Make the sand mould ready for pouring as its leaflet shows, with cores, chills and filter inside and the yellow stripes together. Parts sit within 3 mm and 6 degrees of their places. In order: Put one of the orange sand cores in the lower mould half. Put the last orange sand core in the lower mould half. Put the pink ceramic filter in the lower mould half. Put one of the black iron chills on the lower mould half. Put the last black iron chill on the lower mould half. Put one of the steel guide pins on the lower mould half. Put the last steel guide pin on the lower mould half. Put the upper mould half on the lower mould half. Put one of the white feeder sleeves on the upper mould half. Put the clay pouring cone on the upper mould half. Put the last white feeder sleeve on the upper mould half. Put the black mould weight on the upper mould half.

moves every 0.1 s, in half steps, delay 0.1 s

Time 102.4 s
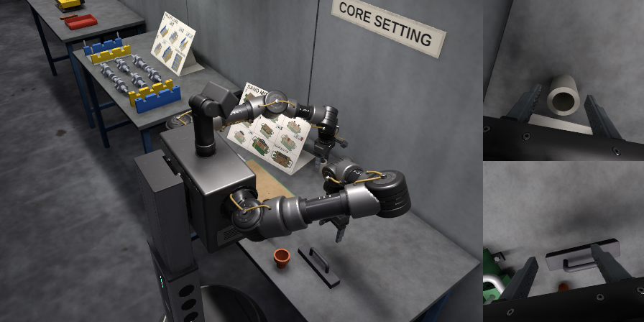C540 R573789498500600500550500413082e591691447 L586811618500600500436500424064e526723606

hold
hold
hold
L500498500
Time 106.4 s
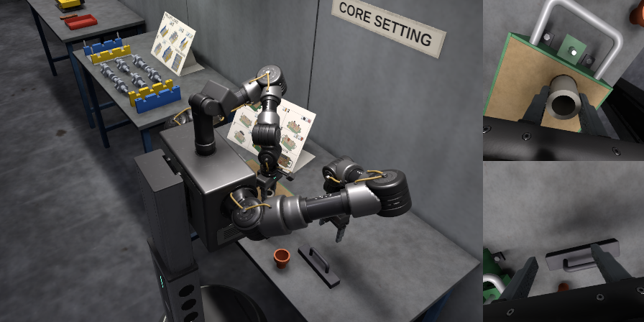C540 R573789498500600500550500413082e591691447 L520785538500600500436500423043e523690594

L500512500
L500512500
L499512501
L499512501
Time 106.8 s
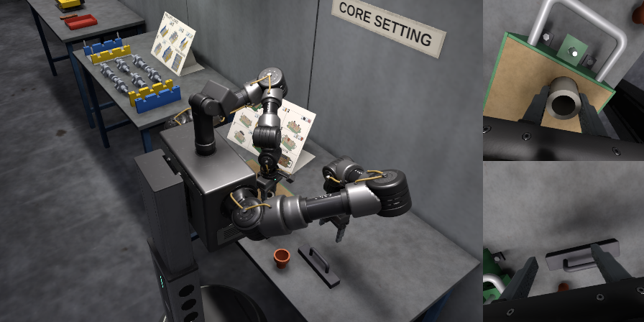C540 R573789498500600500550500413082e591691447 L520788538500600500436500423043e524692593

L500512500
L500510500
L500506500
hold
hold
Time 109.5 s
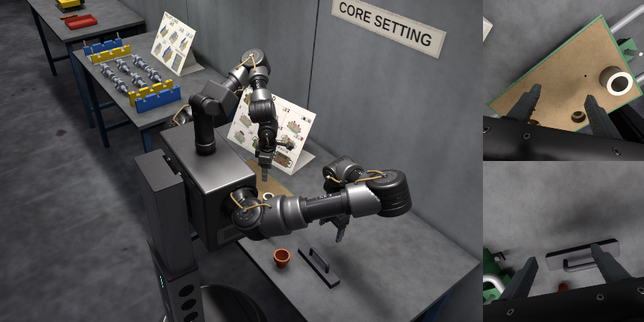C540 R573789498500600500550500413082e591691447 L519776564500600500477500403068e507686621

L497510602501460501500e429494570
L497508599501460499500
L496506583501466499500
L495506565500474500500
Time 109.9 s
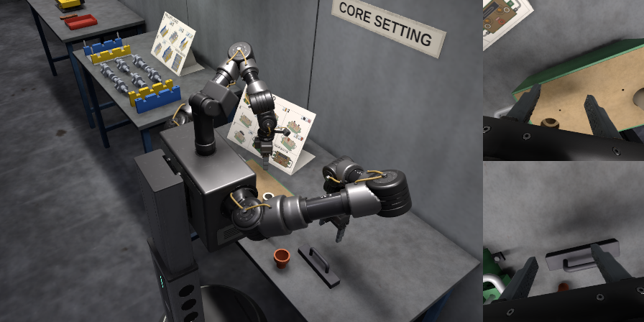C540 R573789498500600500550500413082e591691447 L518778584500600500504500400068e494686635

L498504538501486501500
hold
hold
hold
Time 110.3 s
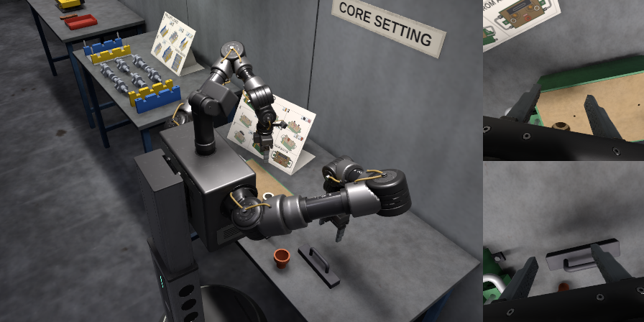C540 R573789498500600500550500413082e591691447 L518779593500600500516500401068e488688641

hold
B497500501
B488500505
B475500511
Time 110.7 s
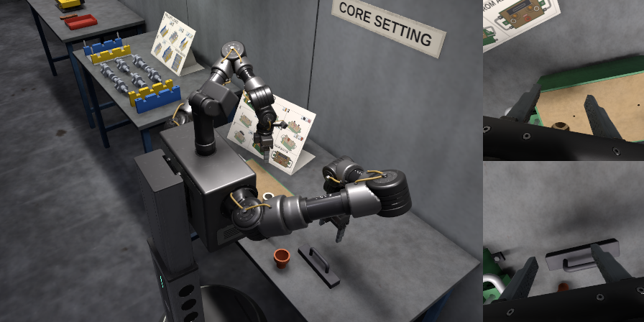C540 R573789498500600500550500413082e591691447 L518779593500600500516500401068e488688641

B461499521
L490496496 B450498530
B441497533
R494496503 B435497533
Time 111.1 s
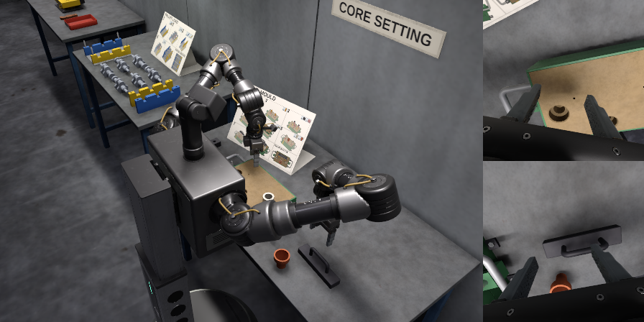C540 R562790494500600500552500415082e580691443 L504779587499600500519501402068e472688634

B433497533
B434496531
B438497529
B445497523
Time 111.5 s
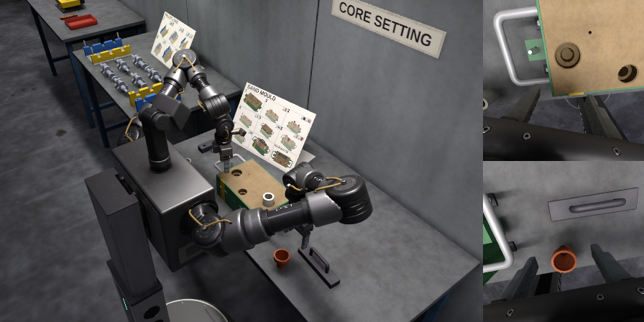C540 R539789489500600500559500420082e562691441 L473779577500600500527501404068e438688621

B454497518
R504502499 B468498513
B480498505
hold
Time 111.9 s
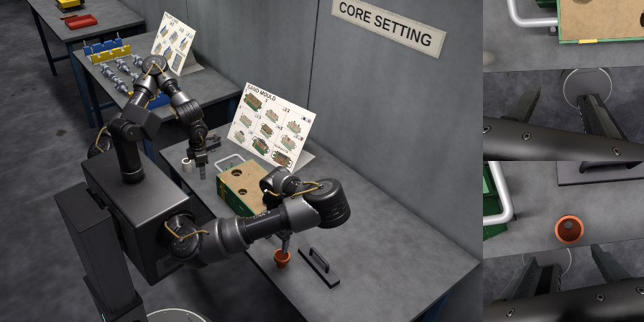C540 R523789484500600500564500423082e550691438 L451779568500600501533501406068e414688610

hold
hold
hold
hold
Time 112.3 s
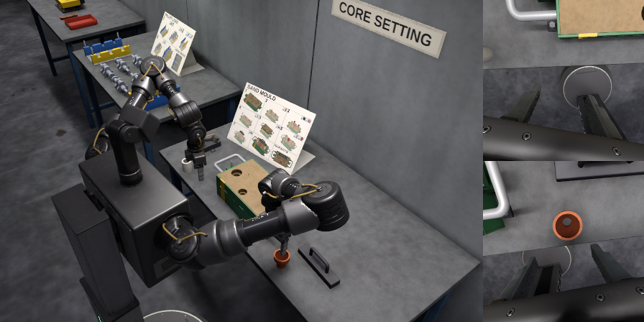C540 R522789483500600500564500423082e548691436 L451779567499600500533501406068e413688609

hold
hold
hold
R515510504500494500500 L490508528 B500500500
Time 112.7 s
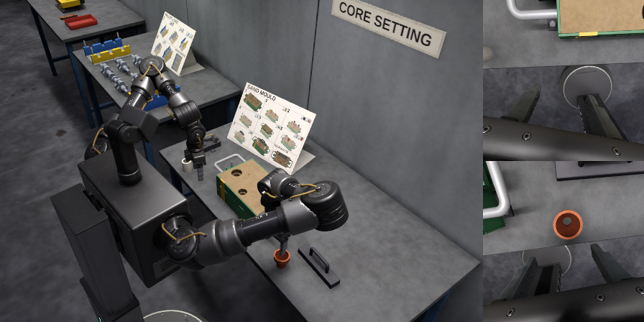C540 R522789483500600500564500423082e548691436 L451779567500600500533501406068e413688609

R528518506500490500500 L478516558
R540534507500482500500 L467526591e425514535
R543544510500480500500 L462532609e412514534
R534546508500480500500 L462534616e408524535
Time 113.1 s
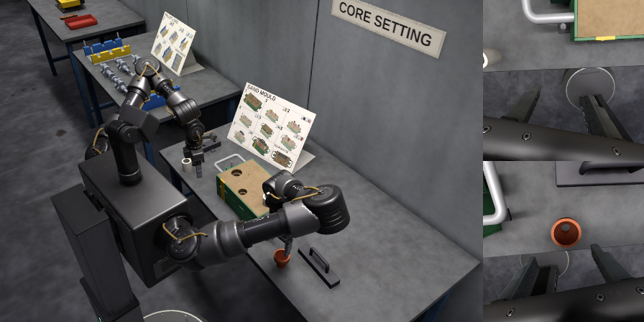C540 R526792484500600500569500427082e549694435 L447782576499600500533500406068e405690613

R521540503500486500500 L459534616e408538535
R507524500500492500500 L457534617e414540530
L459534616e420536524
L460540613e433538518
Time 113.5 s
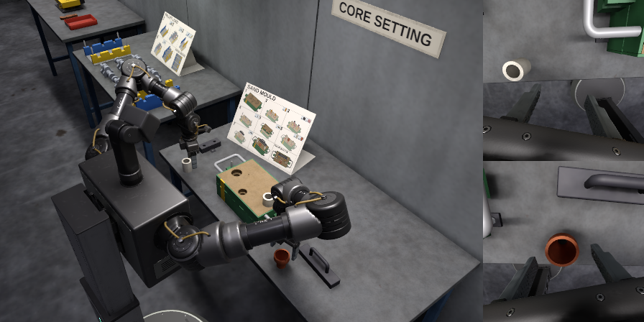C540 R531800485499600500576500435082e551700436 L440788598500600500533500406068e388696620

L464546608502498499500e443548516
L471552584
L481552555
L490536525
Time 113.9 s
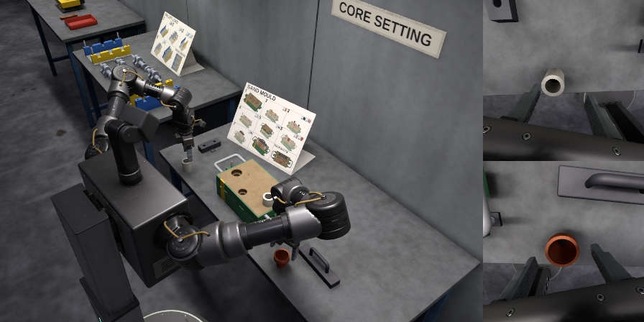C540 R531800485500600500576500435082e551700436 L433797618500600500534500406068e377705623

hold
hold
L502498499500500500500
hold
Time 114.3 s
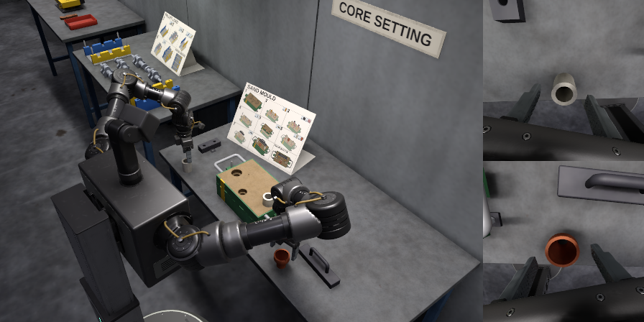C540 R531800485499600500576500435082e551700436 L432801621500600500534500406068e376708623

hold
hold
R497522499502498499500 L494526492
R497544499e510542508 L488550486
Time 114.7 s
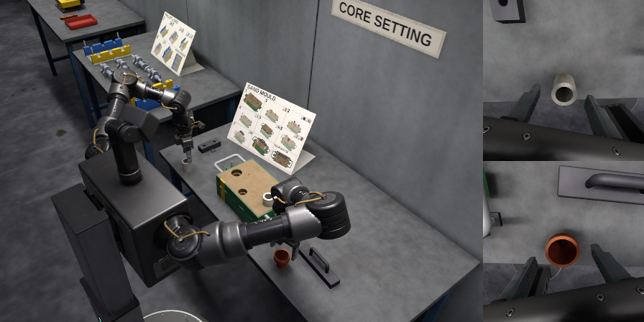C540 R531800485499600500576500435082e551700436 L432801621500600500534500406068e376708623

R497556499e513558506 L488564489500502500500
R500546500500500500462e511550502 L498554497500502500462
R498526501 L500534500
R498510501 L500512500
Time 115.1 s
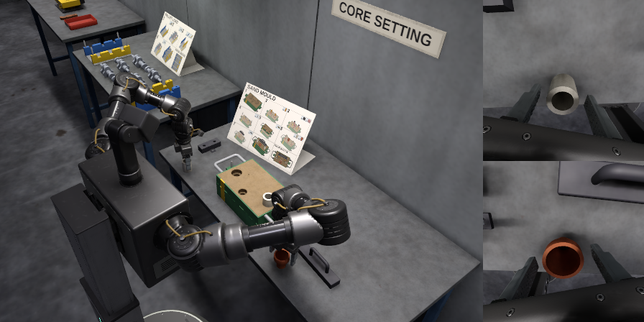C540 R531809485500600500576500436082e553708437 L430811620500600500533500406068e377713624

hold
hold
hold
R500496500 L500498500
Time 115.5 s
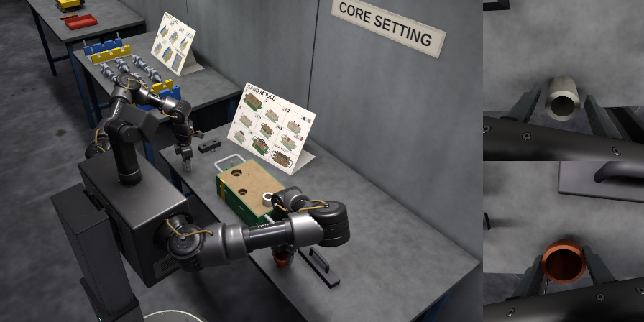C540 R530810485500600500576500436057e554710438 L430813620500600500533500406065e377714624

R498478501 L500488500500498500500
R494454502 L498476501500494500500
R482424509 L498472501502486499500
R463406517 L499474498500478500500
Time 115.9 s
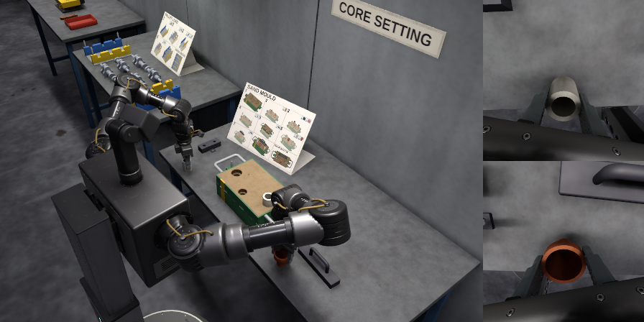C540 R530806485500600501576500436057e553707437 L430811620500600500534500406043e377713624

R448396530 L499478498500470500500
R437398539e465414545 L498478501500466500500
R430406551 L499478503500464500500
R429416564 L500478500500466500500
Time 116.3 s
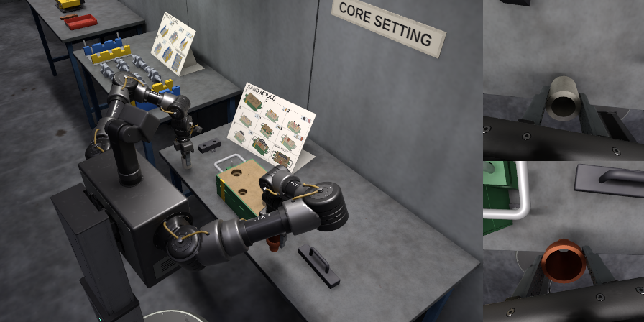C540 R522788490500600501576500436057e549693441 L430806620500600500550500414043e375711624

R434434582500500500500 L500482500500472500500
R444450600 L502486499500480500500
R452472613e450476605 L500492500500488500500
R460486620e446488607
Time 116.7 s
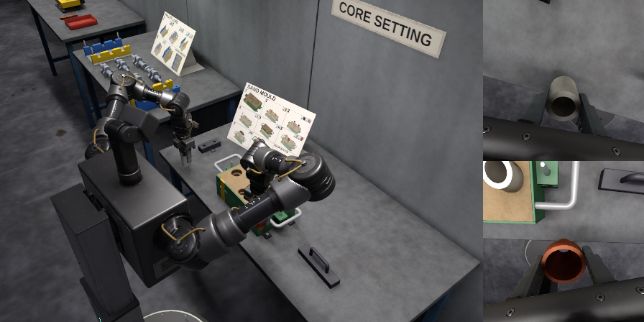C540 R509775504501600500576500435057e540682456 L430803620500600500566500425043e374710624

R465496624e446500607
R467498625e444508604
R467500625e439512600
R468504622e434516596
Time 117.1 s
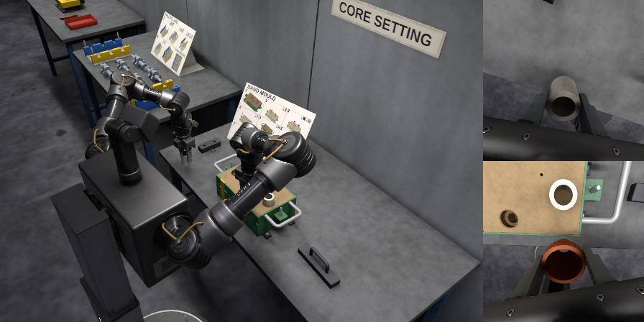C540 R502773528500600500576500436057e530681477 L430802620500600500568500426043e374710624

R471514615e434524592
R474526601e440530580
R485536568
R495538532
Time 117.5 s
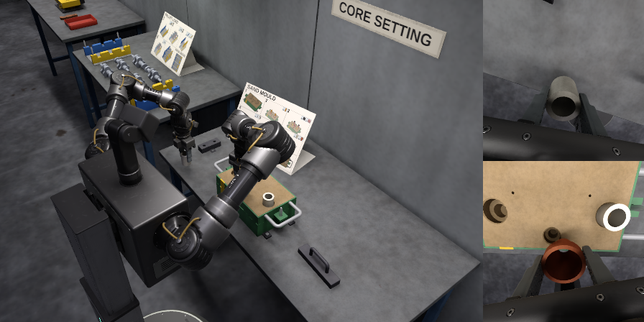C540 R496775549500600500576500436057e517685494 L430802620500600500568500426043e374710624

R502526506
hold
hold
hold
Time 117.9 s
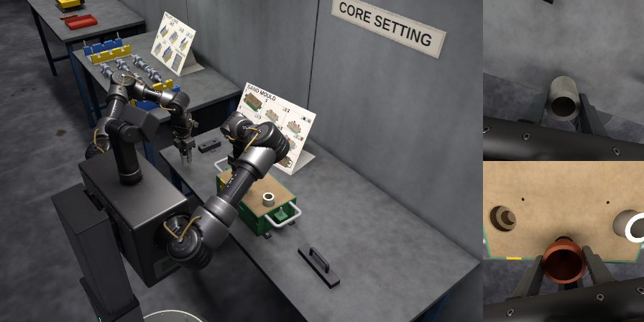C540 R495780554500600501576500435057e515689499 L430802620500600500567500426043e374710624

R500500500
hold
hold
R503500498
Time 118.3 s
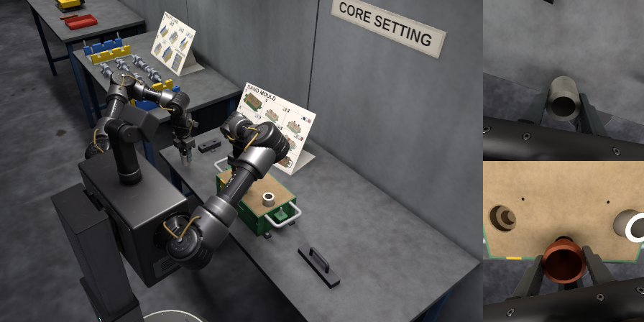C540 R495780554500600501576500436057e516689498 L430802620500600500567500426043e374710624

hold
hold
hold
R499502498
R496506498
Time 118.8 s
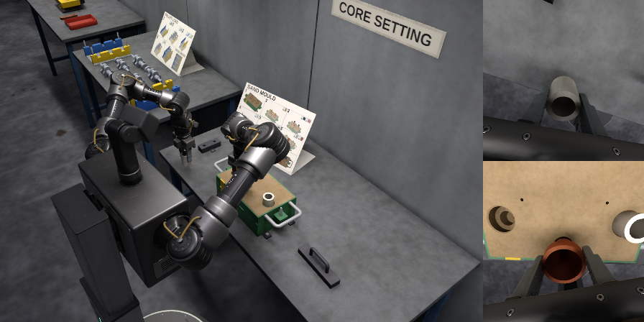C540 R496780554500600501576500436057e516689498 L430802620500600500567500426043e374710624

R494510499
R497512499
R500512500
R500512500
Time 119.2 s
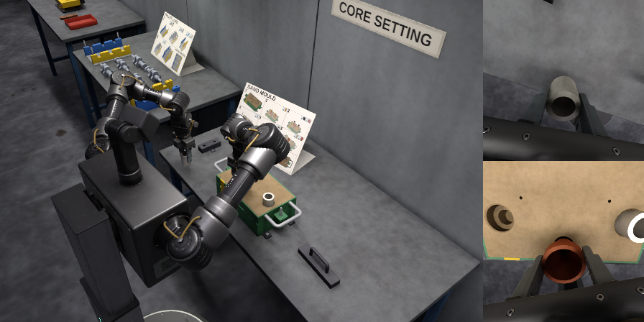C540 R495782554500600501576500436057e516690499 L430802620500600500567500426043e374710624

R500512500
R500512500
R500512500
R499512498
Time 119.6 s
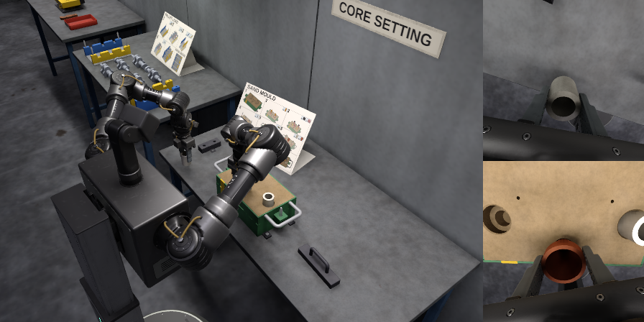C540 R495785554500600501576500436057e516692499 L430802620500600500567500426043e374710624

R499512498
R500510500
R500506500
hold
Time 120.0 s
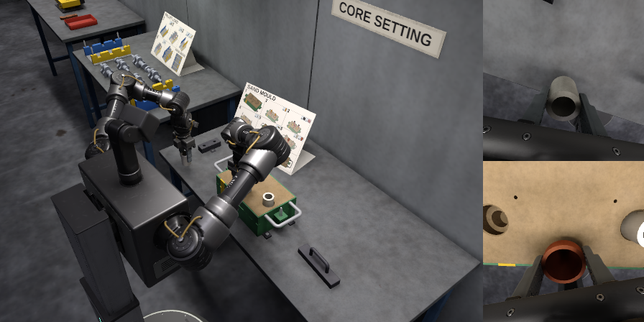C540 R495787554500600501576500436057e516693500 L430802620500600500567500426043e374710624

hold
R500500500
hold
hold
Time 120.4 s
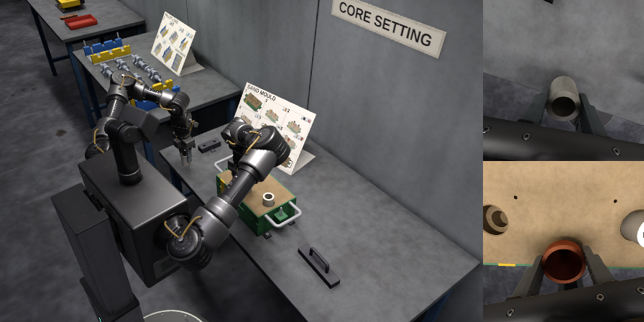C540 R495787554500600500576500436057e516693500 L430802620500600500567500426043e374710624

hold
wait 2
R500498500500500500513 L520482487500490500500
L542462472500480500500
L568440458500468500500
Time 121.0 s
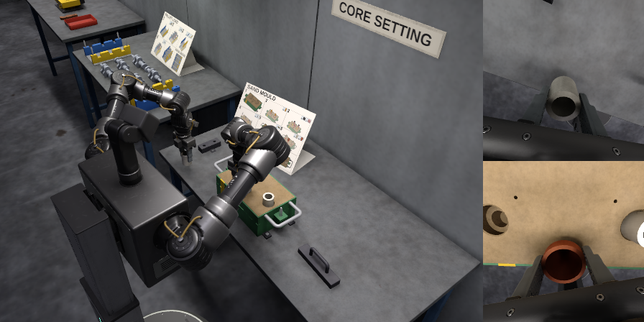C540 R495787554501600500576500436057e516693500 L432801619500600500570500429043e375709624

R501494497 L577430449500462500500e578438480
R501472497 L586422445500458500500e585428473
R504448495499498498500 L586424445500458500500e582430468
R513438484496488493500 L588432442498458501500e586436460
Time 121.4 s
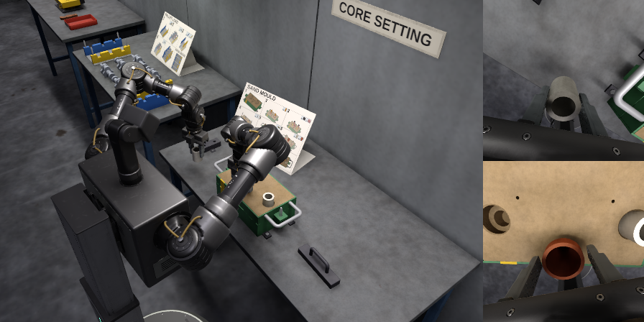C540 R495783554501600501576500436070e516692500 L447787609500600501586500448043e388699621

R527446468491474489461 L590444440498458501500e590444455
R544468447488466486500 L598456438500456500500e594460454
R559488433489466483500 L603468434499456498500e597482455
R569506419491466482500 L606484432500458500500e601496453
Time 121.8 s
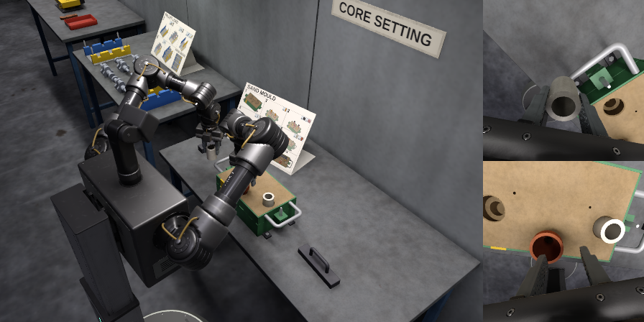C540 R501775547508600496586491449043e514683496 L464777598500600500597500474043e406689612

R574512415491464482500 L607498434500458500500e603506449
R576516412492464481500 L598514438500462500500e597518450
R575516414492464481500 L585526447499466498500e584526456
R574518415494466480500 L553536465501478497500
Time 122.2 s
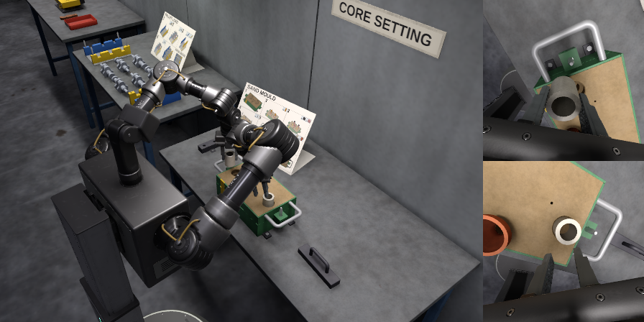C540 R515777531522597494593478471031e520679487 L484777586499600500600501501043e425689603

R574518415494466480500 L526536485
R574518415498466479500 L505526497
R573516418498464479500
R573516418500464481500e541502432 L499500498500500500500
